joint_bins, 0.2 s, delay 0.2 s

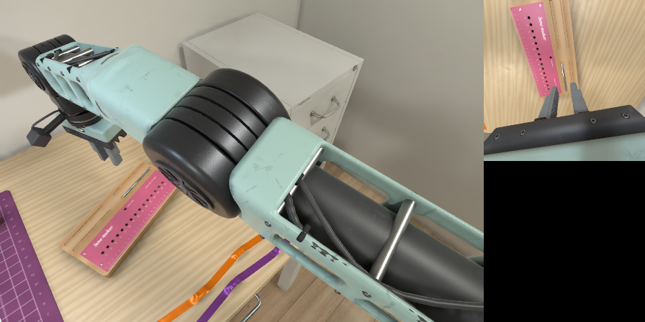R joints -14 73 -12 32 12 73 74, 929 25 905, 4 2 -100, 91 41 4, 24. Torso joints 679. Camera 452 60 1352, 47 -42 -78, -67 -74 -1

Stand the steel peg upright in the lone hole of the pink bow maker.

128 127 128 130 129 126 130 56 128
